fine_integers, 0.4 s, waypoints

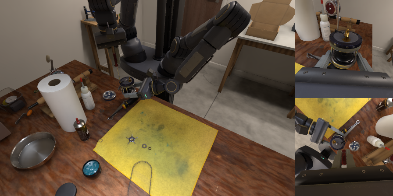R 446 70 241, -2 7 -100, 81 -58 -6, 11. L 412 99 72, 30 -89 -34, -95 -32 0, 69. Base. Camera 863 514 594, -60 -41 -69, -56 83 0
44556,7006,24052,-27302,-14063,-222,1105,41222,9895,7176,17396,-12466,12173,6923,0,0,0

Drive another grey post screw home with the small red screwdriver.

44524,7093,24470,-27991,-12541,-193,0,41232,9909,7322,17319,-12447,12256,5936,3,-1,1
